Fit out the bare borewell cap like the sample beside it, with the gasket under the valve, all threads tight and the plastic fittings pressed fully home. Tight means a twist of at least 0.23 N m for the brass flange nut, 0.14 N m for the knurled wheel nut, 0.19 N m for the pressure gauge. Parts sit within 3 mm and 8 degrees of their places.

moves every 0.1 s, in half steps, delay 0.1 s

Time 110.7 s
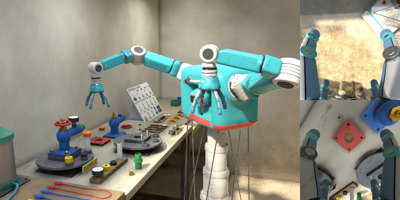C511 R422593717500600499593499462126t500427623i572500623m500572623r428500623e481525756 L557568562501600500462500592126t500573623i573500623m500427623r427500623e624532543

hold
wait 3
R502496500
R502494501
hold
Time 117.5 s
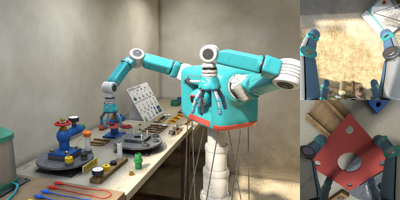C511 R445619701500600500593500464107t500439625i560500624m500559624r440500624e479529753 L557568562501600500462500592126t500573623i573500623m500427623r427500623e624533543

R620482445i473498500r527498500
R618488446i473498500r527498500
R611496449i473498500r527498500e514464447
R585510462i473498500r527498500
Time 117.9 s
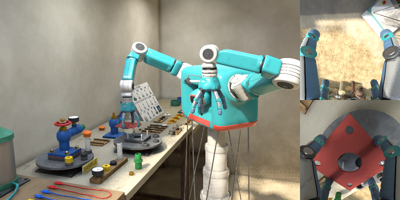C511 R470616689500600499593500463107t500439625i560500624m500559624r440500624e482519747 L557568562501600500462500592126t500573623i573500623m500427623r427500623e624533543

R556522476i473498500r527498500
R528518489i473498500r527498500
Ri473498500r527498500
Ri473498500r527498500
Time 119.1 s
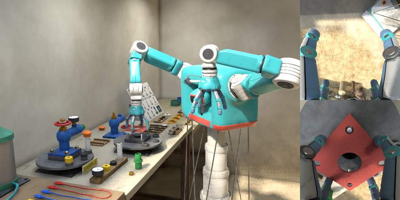C511 R480620685501600499593499463107t500439625i560500624m500559624r440500624e483517738 L557568562501600500462500592126t500573623i573500623m500427623r427500623e624533543

Ri473497500r527497500
R502504500i473497500r527497500
R503520497500500502500i473497500r527497500
R503532497t500515501i473497500r527497500
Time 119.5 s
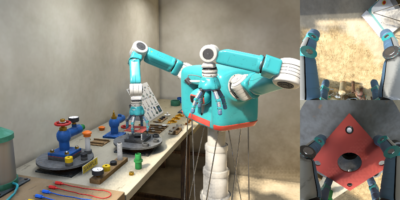C511 R480621684501600499593499463107t500439625i560500624m500559624r440500624e483518738 L557568562501600500462500592126t500573623i573500623m500427623r427500623e624532543

R503532497500498502500i473496500r527496500
R502530500i473496500r527496500
R502530501i473496500r527496500
R500522502i473496500r527496500
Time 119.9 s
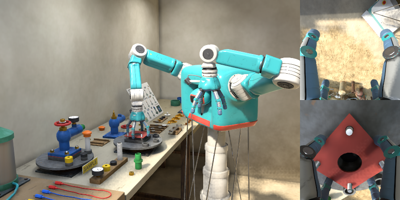C511 R481629684500600500593500464107t500439625i560500624m500559624r440500624e482521734 L557568562501600500462500592126t500573623i573500623m500427623r427500623e624533543

R500508500i473496500r527496500
Ri473496500r527496500
Ri473496500r527496500
Ri473496500r527496500
Rt500507501i486498501m500487501r514498501
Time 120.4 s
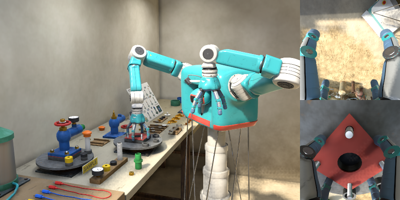C511 R481631684500600500593500464107t500439625i560500624m500559624r440500624e481523732 L557568562501600500462500592126t500573623i573500623m500427623r427500623e624532543

Rt500499500i499500500m500500501r500500501
Rt500499500i501500500m500502500r498500500
Rt500497500i503500500m500503500r497500500
Rt500497500i504500500m500503500r497500500
Rt500493499i507500500m500507500r494500500
hold
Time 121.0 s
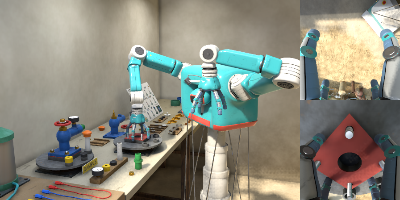C511 R481631684500600500593500464113t500436624i563500624m500563624r437500624e481523732 L557568562501600500462500592126t500573623i573500623m500427623r427500623e624533543

Rm500504499r496500499
Ri501500499m500502499
Ri501500499
hold
Rr499500500
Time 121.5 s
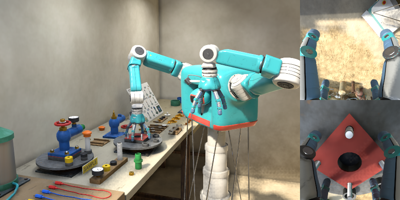C511 R481631684500600500593500464126t500430623i569500623m500569624r431500623e481523732 L557568562501600500462500592126t500573623i573500623m500427623r427500623e624533543

R500486502
R500466502
R502452500
R502450500
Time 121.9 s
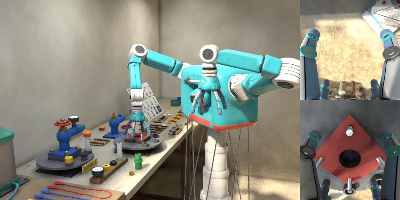C511 R481627684499600500593500464126t500430623i570500623m500569623r430500623e482522734 L557568562501600500462500592126t500573623i573500623m500427623r427500623e624533543

R502462501
R500480502
hold
R500498500
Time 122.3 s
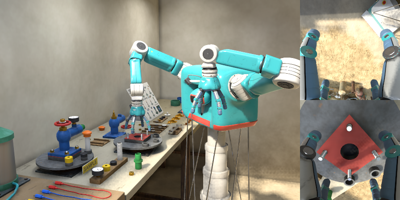C511 R481620684500600500593500464126t500430623i570500623m500569623r430500623e484517737 L557568562501600500462500592126t500573623i573500623m500427623r427500623e624533543

hold
R497488511500498500500t500497500i503500500m500503500r497500500
R487470530500492500500
R474462560500482500500
R459468593500472500500m500501500
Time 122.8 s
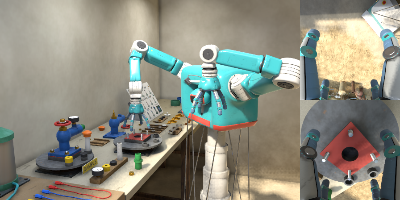C511 R479617688500600500595500468126t500427623i573500623m500572623r427500623e484516741 L557568562501600500462500592126t500573623i573500623m500427623r427500623e624533543

R448478614500466500500
R446486621500460500500e518524629
R446490621500454500500
R444490621500452500500
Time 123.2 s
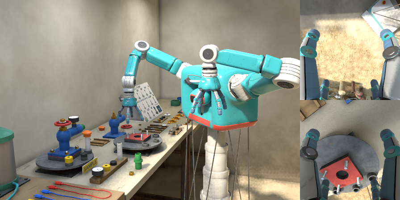C511 R468613712500600499600500494126t500427623i573500623m500573623r427500623e487517766 L557568562501600500462500592126t500573623i573500623m500427623r427500623e624532543

R444492621500452502500
R446492621500454502500e540532585
R446494621502458500500
R445498619502464500500
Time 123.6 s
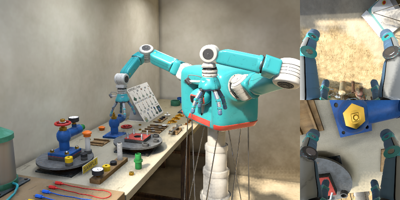C511 R455612738500600499596500528126t500427623i573500623m500573623r427500623e495524787 L557568562501600500462500592126t500573623i573500623m500427623r427500623e624532543

R453504600500474502500
R467512574500484502500
R480512544
R492506518500496500500
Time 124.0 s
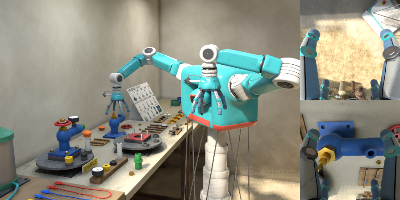C511 R446614758500600500590500543126t500427623i573500623m500573623r427500623e500528795 L557568562501600500462500592126t500573623i573500623m500427623r427500623e624533543

hold
hold
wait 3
R501496498
hold
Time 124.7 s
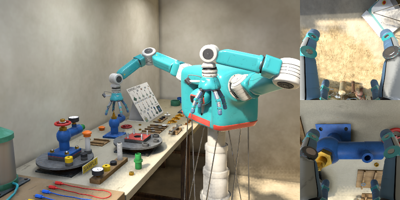C511 R446614759500600500590500545126t500427623i573500623m500573623r427500623e500529796 L557568562501600500462500592126t500573623i573500623m500427623r427500623e624533543

R502498500
hold
hold
R502518500
R502540500
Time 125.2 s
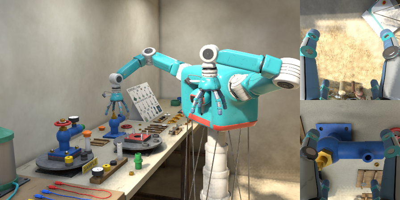C511 R446615759500600499590500545126t500427623i573500623m500573623r427500623e500529796 L557568562501600500462500592126t500573623i573500623m500427623r427500623e624533543

R502552500
R500554500e479514483
R500552500
R502544500
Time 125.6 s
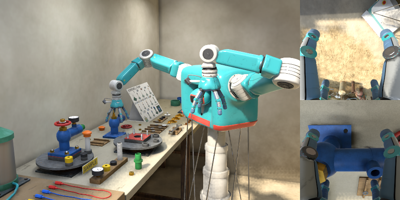C511 R446626759500600500590500545126t500427623i573500623m500573623r427500623e496532793 L557568562501600500462500592126t500573623i573500623m500427623r427500623e624533543

R502532501
R500520502
R500508500
hold
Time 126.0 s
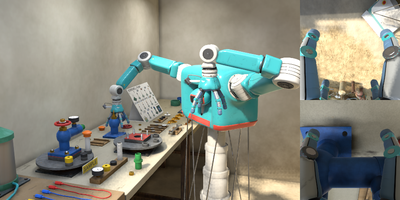C511 R446633759500600500590500544126t500427623i573500623m500573623r427500623e493535791 L557568562501600500462500592126t500573623i573500623m500427623r427500623e624533543

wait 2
Rt500505500i494500500m500495500r505500500
hold
Ri495500500
Rt500504500i495500500m500496500r504500500
Ri495500500m500496500r504500500
Rt500503500i495500500m500496500r504500500
Rt500503500i495500500m500496500r504500500
Rt500503500i495500500m500496500r504500500
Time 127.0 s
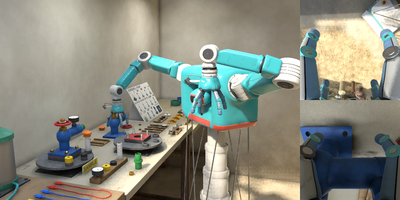C511 R446633759500600500590500545114t500436624i561500623m500563624r437500624e493535791 L557568562501600500462500592126t500573623i573500623m500427623r427500623e624533543

Rt500503500i495500500m500496500
Rt500503500i495500500m500496500r503500500
Rt500503500i495500500m500496500r503500500
Rt500503500i495500500m500496500r504500500
Rt500503500i495500500m500496500
Rt500503500i495500500m500496500r504500500
Rt500504500i495500500m500496500r504500500
Ri495500500m500496500
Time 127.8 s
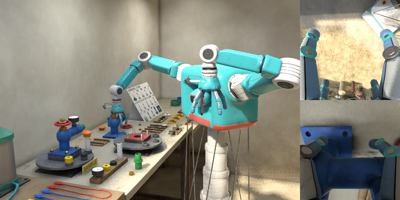C511 R446633759500600500590500545098t500443624i550500623m500554623r445500624e493535791 L557568562501600500462500592126t500573623i573500623m500427623r427500623e624533543

Rt500504500i495500500m500496500r504500500
Rt500504500i495500500m500496500r504500500
Rt500504500i495500500m500496500
Rt500504500i495500500m500496500r504500500
Rt500504500i495500500m500495500r504500500
Ri495500500m500495500r504500500
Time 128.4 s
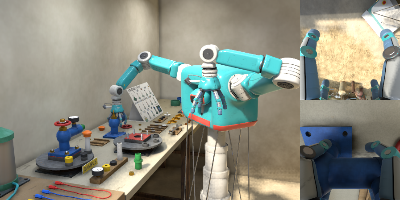C511 R446633759500600500590500545086t500450624i543500623m500548623r450500624e493535791 L557568562501600500462500592126t500573623i573500623m500427623r427500623e624533543

Rt500499500i495500500m500495500r504500500
Ri495500500m500495500r504500500
Ri495500500m500495500r505500500
Ri495500500m500495500r505500500
Ri495500500m500495500r505500500
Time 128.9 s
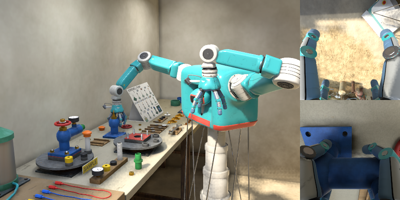C511 R446633759500600500590500544080t500449624i537500623m500542623r455500624e493535791 L557568562501600500462500592126t500573623i573500623m500427623r427500623e624533543

Ri495500500m500495500r505500500
Ri495500500m500495500r500500499
Ri495500500m500495500r499500500
Ri495500500m500494500
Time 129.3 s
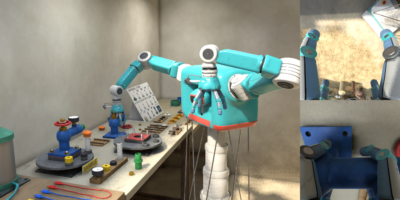C511 R446633759500600500590500545075t500449624i531500623m500537623r459500623e493535791 L557568562501600500462500592126t500573623i573500623m500427623r427500623e624533543

Ri495500500m500494500
Ri495500500m500494500
Ri495500500m500494500
Ri499500500m500494500
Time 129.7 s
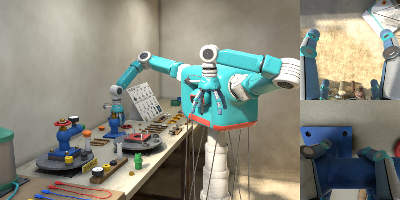C511 R446633759500600500590500545068t500449624i526500623m500530623r457500623e493535791 L557568562501600500462500592126t500573623i573500623m500427623r427500623e624533543

Rm500494500
Rm500494500
Rm500494500
Rt500502500i497500499m500498499r502500500
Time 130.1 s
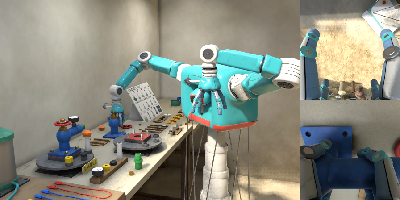C511 R446633759500600500589500545062t500449624i526500624m500524624r457500623e493535791 L557568562501600500462500592126t500573623i573500623m500427623r427500623e624533543

Rt500520497i475500488m500476487r527500493
Rt500538489i458500468m500459468r547500477
Rt500545480i452500452m500454452r554500462
R499488496t500530484i457500457m500458457r537500472
